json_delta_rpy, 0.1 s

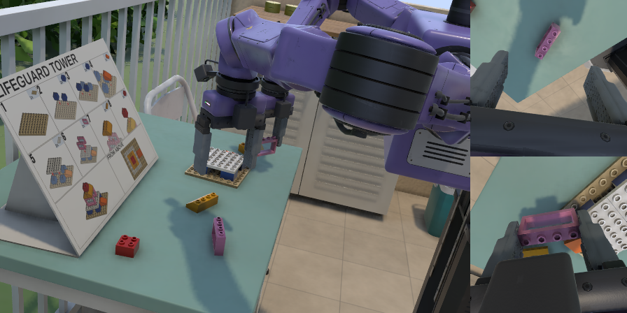R 377 -119 75, 0 -1 -100, 61 79 0, 63. L 389 230 161, 0 0 -100, -71 -70 0, 86. Base. Camera 221 988 515, 18 -90 -40, -96 -26 14

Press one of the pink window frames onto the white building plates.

{"right": {"position": {"x": 15.9, "y": 8.7, "z": 4.8}, "rotation": {"roll": -0.1, "pitch": 0.0, "yaw": 6.3}, "grip": 0.56}}
